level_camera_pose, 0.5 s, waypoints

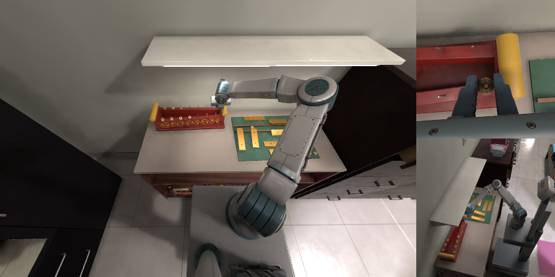R 69 603 665, -2 87 50, 100 0 5, 20. Base. Camera 775, 0 82 57, 100 0 0
R517651416498587550600500505020 B500500500

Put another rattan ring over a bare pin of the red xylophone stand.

R471653427498586550600500505016
